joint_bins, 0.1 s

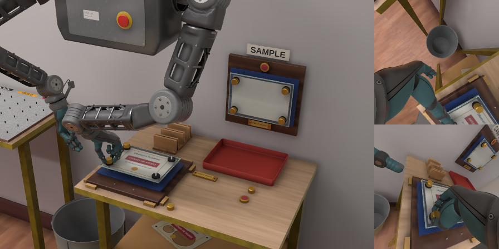R joints -19 -6 -84 72 -51 -97 124, 33 104 74, 0 0 -100, 83 -55 0, 15, tips 14 33 124, 24 61 125, 5 64 125, -10 43 56. L joints -58 44 -7 115 50 -42 97, 89 241 94, 0 -87 -50, 0 -50 87, 96, tips 15 12 123, 24 -106 124, 6 -106 125, -10 -41 66. Torso joints 611. Base. Camera -1231 -764 1025, 80 36 -47, 42 -91 1

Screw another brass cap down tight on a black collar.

128 128 128 128 128 128 128 0 129 129 128 128 128 128 128 128 128 128 128 128 128 128 128 128 128 128 128 255 128 128 128 128 128 128 128 128 128 128 128 128 128 128 128 128
